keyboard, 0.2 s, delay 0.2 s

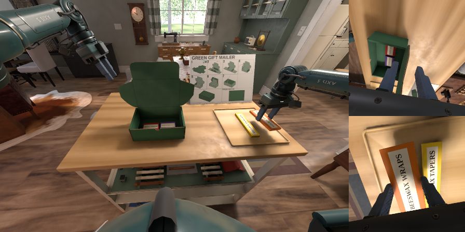R 434 364 427, 1 100 0, -99 1 -17, 53. L -266 182 487, 34 94 2, -6 1 100, 34. Base. Camera 1283, 0 64 77, 100 0 0

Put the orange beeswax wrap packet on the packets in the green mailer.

R> a51 r10 s4 q16 x8
